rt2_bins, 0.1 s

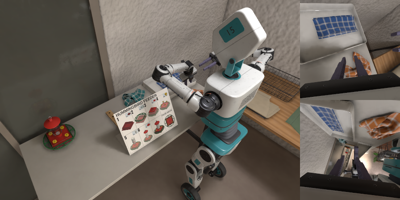R 432 -268 220, 20 94 -28, -98 17 -14, 45. L 428 -101 144, 21 -40 -89, -21 -91 36, 34. Base. Camera -314 923 1120, 56 -46 -69, -64 -77 0

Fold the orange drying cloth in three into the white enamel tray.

0 124 129 131 136 130 129 166 123 126 125 124 133 138 187 128 128 128
